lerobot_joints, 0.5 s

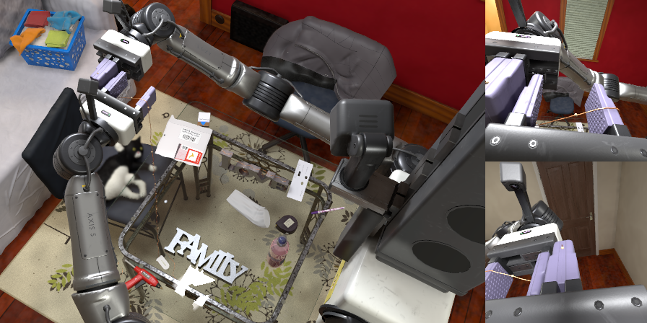R joints 91 4 -32 51 -65 68 -45, 652 34 1818, 0 100 0, 100 0 0, 0. L joints 104 29 -78 75 -15 46 116, 593 8 1802, 0 -100 0, -100 0 -7, 54. Torso joints 732. Base. Camera 191 420 2482, 19 -47 -86, -88 -46 6
{"right_j1.pos": 90.6, "right_j2.pos": 4.3, "right_j3.pos": -32.5, "right_j4.pos": 50.7, "right_j5.pos": -64.7, "right_j6.pos": 68.3, "right_j7.pos": -44.8, "right_grip.pos": 0, "left_j1.pos": 104.0, "left_j2.pos": 28.6, "left_j3.pos": -77.7, "left_j4.pos": 74.6, "left_j5.pos": -15.0, "left_j6.pos": 45.7, "left_j7.pos": 116.3, "left_grip.pos": 58, "t1.pos": 731.9, "forward.pos": 0.0, "left.pos": 0.0, "turn_left.pos": 0.0}

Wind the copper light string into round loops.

{"right_j1.pos": 89.7, "right_j2.pos": 4.6, "right_j3.pos": -32.6, "right_j4.pos": 51.5, "right_j5.pos": -64.8, "right_j6.pos": 68.0, "right_j7.pos": -45.0, "right_grip.pos": 11, "left_j1.pos": 104.3, "left_j2.pos": 28.8, "left_j3.pos": -78.7, "left_j4.pos": 74.9, "left_j5.pos": -14.0, "left_j6.pos": 45.3, "left_j7.pos": 119.8, "left_grip.pos": 57, "t1.pos": 731.9, "forward.pos": 0.0, "left.pos": 0.1, "turn_left.pos": 0.0}
